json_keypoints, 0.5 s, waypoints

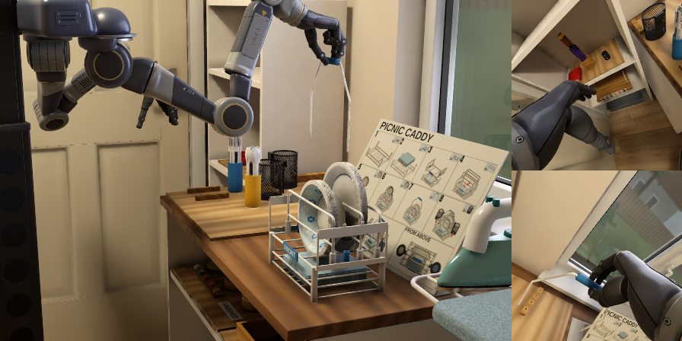R 612 -335 399, 33 -7 -94, 92 -21 34, 10, tips 15 34 124, 24 60 125, 7 60 126, -10 43 56, -22 42 51. L 405 221 177, 0 0 -100, -100 0 0, 96, tips 15 12 123, 21 -106 124, 4 -106 125, -13 -107 122, -28 -104 102. Base. Camera -526 -1711 530, 54 81 -23, 83 -55 0
{"right": {"points": [572.0, -326.8, 512.1, 597.7, -332.0, 394.1, 625.5, -338.3, 404.3], "thumb": [15.3, 34.4, 124.3], "index": [24.2, 59.7, 125.3], "middle": [6.5, 59.6, 125.6], "ring": [-10.1, 43.1, 55.9], "little": [-22.0, 42.2, 50.8]}, "left": {"points": [405.0, 221.2, 296.6, 346.7, 221.0, 176.7, 462.7, 221.1, 176.4], "thumb": [15.0, 12.0, 123.1], "index": [21.1, -105.7, 124.2], "middle": [4.0, -106.2, 125.3], "ring": [-12.6, -106.9, 121.5], "little": [-28.2, -104.4, 102.2]}, "base": [0.0, 0.0, 0.000]}

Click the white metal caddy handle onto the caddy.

{"right": {"points": [440.8, -468.2, 575.0, 470.9, -474.7, 458.5, 489.3, -479.1, 465.3], "thumb": [17.0, 53.7, 117.4], "index": [22.6, 51.5, 122.5], "middle": [5.5, 49.2, 120.7], "ring": [-10.4, 42.5, 56.1], "little": [-21.5, 41.8, 51.2]}, "left": {"points": [404.8, 220.8, 296.6, 346.7, 220.8, 176.7, 462.7, 220.8, 176.6]}}
